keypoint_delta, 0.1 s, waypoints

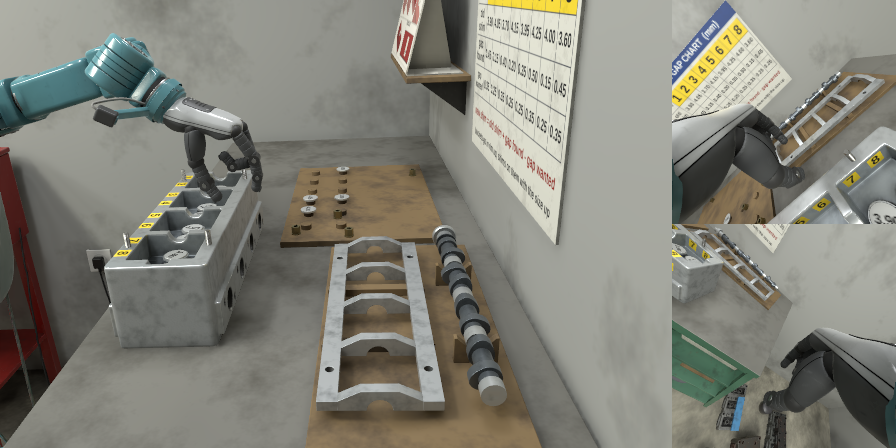R -460 233 386, 1 100 0, 99 -1 -14, 28, tips 15 17 124, 15 76 125, 6 44 74. L -151 252 771, 23 97 -4, -97 23 9, 28, tips 16 -17 124, 15 -76 125, 7 -44 74. Base. Camera 430, -2 38 93, 100 4 0

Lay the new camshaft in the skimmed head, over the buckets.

R499500499507501500498500502t500501500i500500500m500500500 L501500500494501500503500499t500501500i500500500m500500500 B509499503
